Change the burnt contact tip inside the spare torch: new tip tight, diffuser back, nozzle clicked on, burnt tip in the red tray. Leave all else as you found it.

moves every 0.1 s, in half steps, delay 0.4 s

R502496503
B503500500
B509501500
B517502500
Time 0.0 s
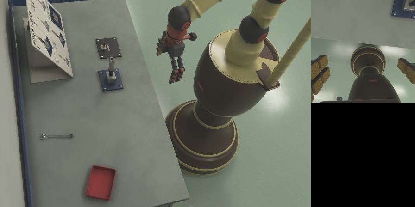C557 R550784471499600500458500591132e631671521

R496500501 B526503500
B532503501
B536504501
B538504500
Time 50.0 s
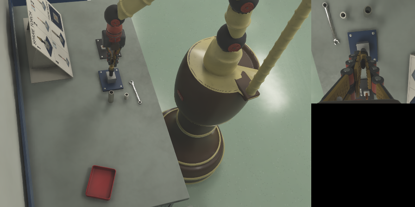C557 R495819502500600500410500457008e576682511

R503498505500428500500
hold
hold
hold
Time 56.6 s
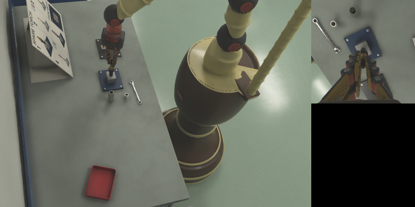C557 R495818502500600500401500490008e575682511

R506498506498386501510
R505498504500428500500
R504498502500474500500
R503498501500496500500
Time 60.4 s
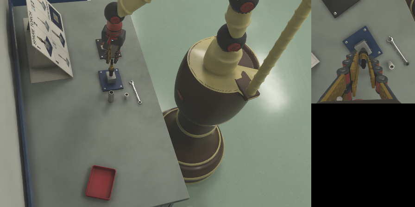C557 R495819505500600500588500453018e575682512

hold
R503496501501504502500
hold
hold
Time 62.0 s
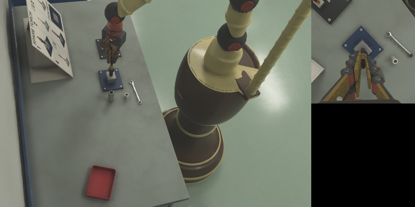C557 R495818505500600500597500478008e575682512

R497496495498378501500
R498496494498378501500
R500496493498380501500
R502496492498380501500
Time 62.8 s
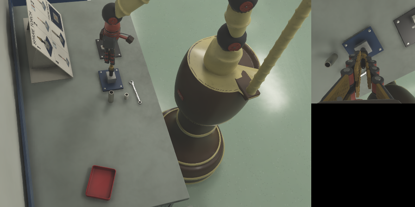C557 R493818503500600500501500600008e573682511

R509496496499378498500
R511496498500378500500
R509496499498380501500
R510496501499380498500
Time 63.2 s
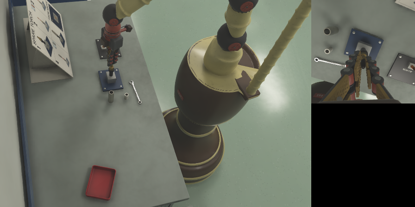C557 R493818502500600500422500563008e574682511

R509496503500378500500
R509496503500378500500
R508494504500380500500
R506492506500380500500
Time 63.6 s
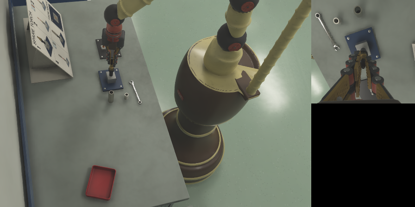C557 R495818502500600500402500478008e575682511

R504492507500386500500
R503492505500428500500
R504494502500474500500
hold
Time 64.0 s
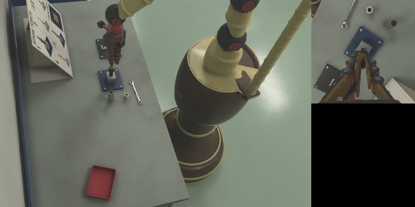C557 R496818502500600500456500410008e576681511

hold
R502476499
R502454499
R501442494500502500500
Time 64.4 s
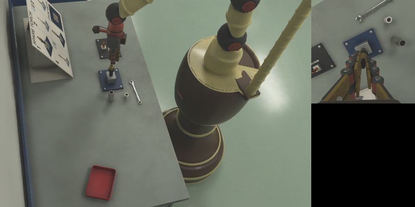C557 R496817503500600500487500401008e576681511

R503446486500506500500
R499458467500516500500
R498474443499528498500
R498490415499540498500
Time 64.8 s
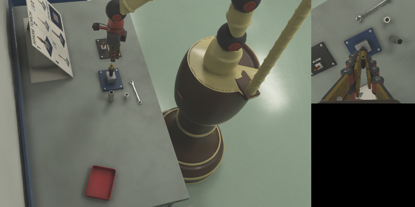C557 R496810503500600500486500401008e580679511

R497500396500548500500
R498512386500552500500
R500522382498556501500
R497528381498556501500
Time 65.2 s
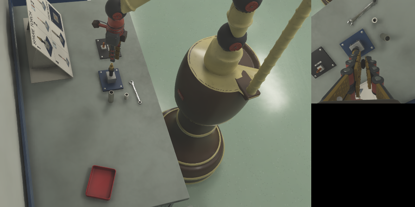C557 R496804491500600500467500406008e582678508

R498530383498556501500
R498530383498556501500
R496530382497558502500
R496530382497558502500
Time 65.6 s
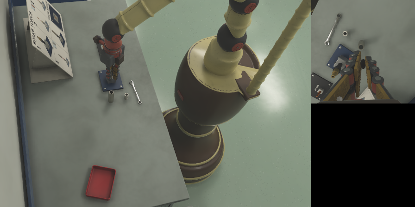C557 R495809466500600501433501426008e576682498

R497530384498556501500
R497528384498556501500
R496528382498556501500
R497530384497556502500
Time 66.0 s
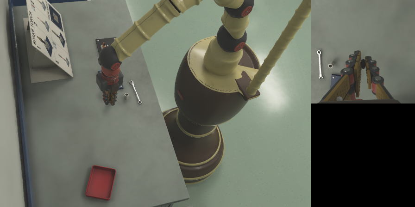C557 R494816440500600501408501461008e570688485

R497530384497556502500
R495528385497556502500
R495528385497556499500
R495528388497554499500
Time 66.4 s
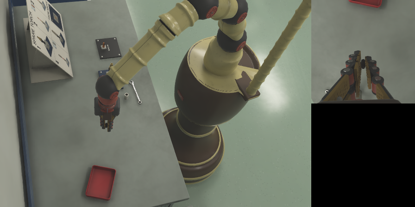C557 R494823414500600501400500501008e564698470

R496526397498550501500
R497520420497540502500
R500512447497528502500
R500502476497514502500
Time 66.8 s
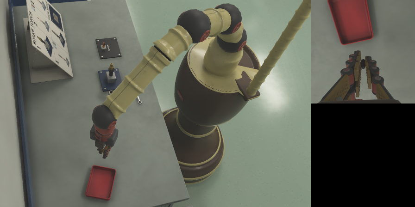C557 R493829389501600501409501541008e560712455

hold
hold
hold
hold
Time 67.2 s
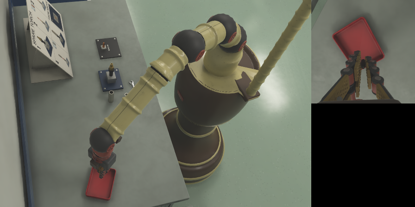C557 R493833376500600500420500559008e559720447

hold
R499496503
hold
R499496506
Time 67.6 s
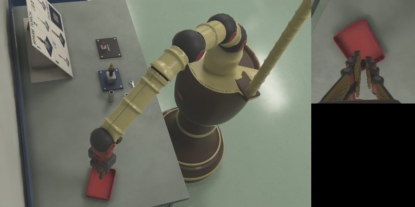C557 R493833376500600500420500560008e559720447

R501496504
hold
hold
R501516490
R500536478
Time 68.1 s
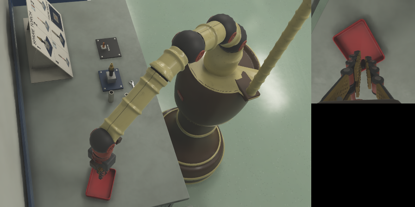C557 R493833376500600500420500560008e558720447

R502546477
R500538483
R501530494
R504526502
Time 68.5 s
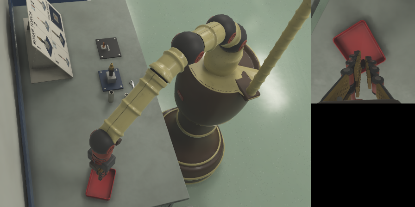C557 R493837374500600500420500560008e557724445

R502526503
R501524502500500500518
R501514502
hold
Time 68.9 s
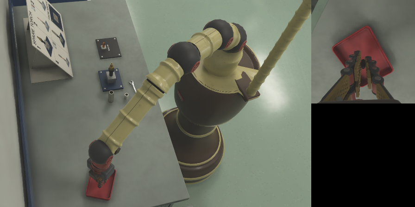C557 R493845371500600500420500560008e556729442

R502496503
hold
hold
hold
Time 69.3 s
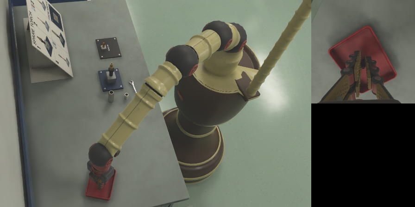C557 R492849371500600500420500560008e556732441

hold
hold
hold
hold
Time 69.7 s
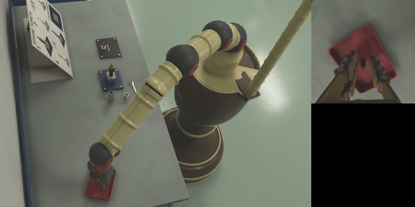C557 R493849371500600500420500560027e556732441

hold
R502494503
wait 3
R502470506
R502444511500500500497
R501434526498496501500
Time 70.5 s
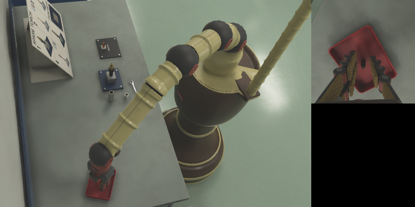C557 R493849371500600500420500560027e556731442

R499448549499490498500
R497460574499484498500
R496466594502478499500
R496466609502476499500
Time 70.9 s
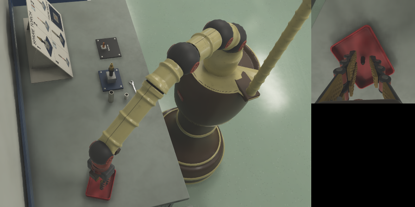C557 R493842372500600500419500559027e557725444

R496464616500474500500
R497464620500472500500
R498464622502472499500
R497464620502474499500
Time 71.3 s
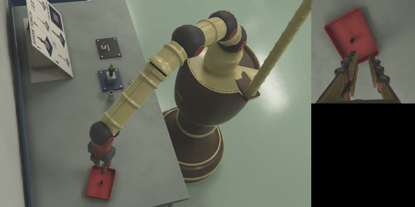C557 R492834389500600499412500548024e559712456

R495464622502474499500
R495466622503472501500
R495466622503472501500
R497464620502472499500
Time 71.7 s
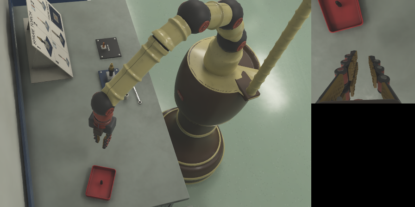C557 R491827414500600499404500530024e562700471

R495464622502472499500
R495464622502472499500
R495464622502472499500
R496466623503474501500
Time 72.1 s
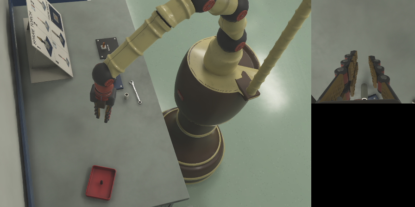C557 R489821439500600499400500510024e566691485

R496466623503474501500
R495468622502472499500
R495472622502472499500
R494480624503472501500
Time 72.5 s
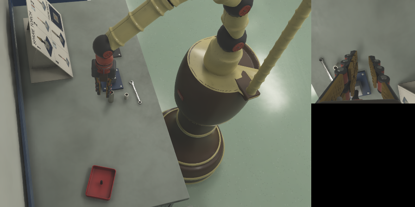C557 R488814465500600499401500489024e570685498

R494488624503472501500
R497500625503472501500
R496514623502472499500
R496532616502474499500
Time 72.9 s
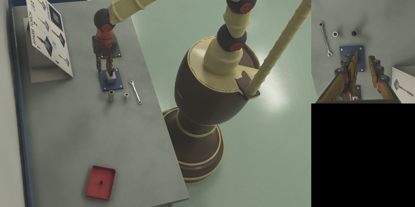C557 R486808490500600499405500469024e574682508

R494550610503474501500
R495564604501476502500
R499572599501478502500
R500572594503478501500
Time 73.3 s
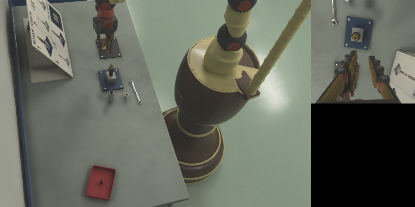C557 R485810517501600499413500450024e571683518

R499566585503480501500
R499550566504484502500
R500534546502490503500
R500514522
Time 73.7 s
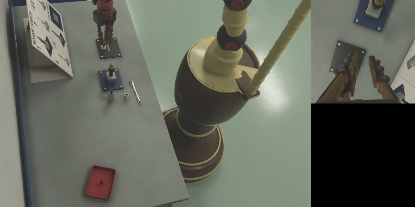C557 R484824539501600498423500436024e563690527

R502504506
hold
hold
hold
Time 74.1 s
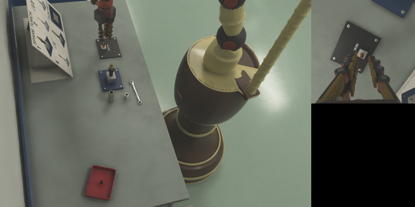C557 R483834551500600499430499429024e559694533

hold
hold
R502496496
hold
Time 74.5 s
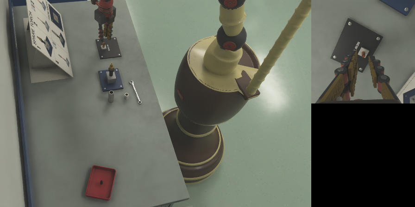C557 R483835552500600500430500429024e558695533

hold
hold
R504514499500498500500
R506530498
R506534498
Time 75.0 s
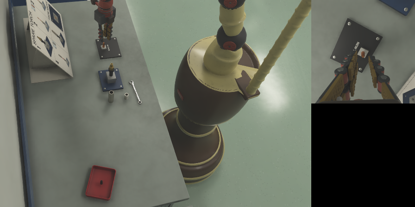C557 R483834551500600500430500429024e558695532

R503528498
R503526498
R503526498
R502524499
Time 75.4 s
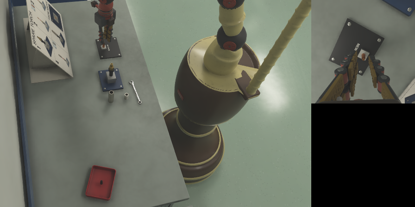C557 R483840551500600500431500428024e556697533

R503522501
R503512501
hold
hold
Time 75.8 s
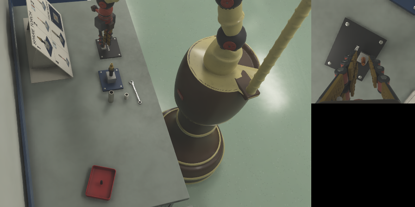C557 R483846551500600500431500428024e553700534

R503496498500500500477
hold
hold
hold
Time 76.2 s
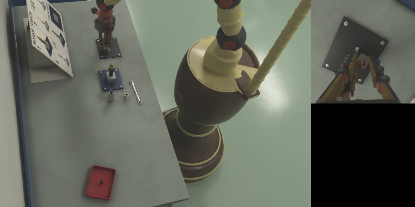C557 R483848551500600500431500428024e552701534

hold
hold
hold
hold
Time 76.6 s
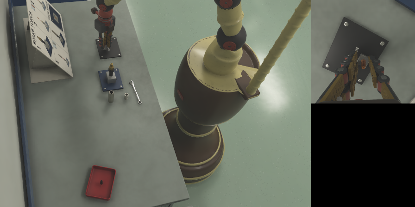C557 R483848551500600500431500428018e552702534

hold
hold
hold
hold
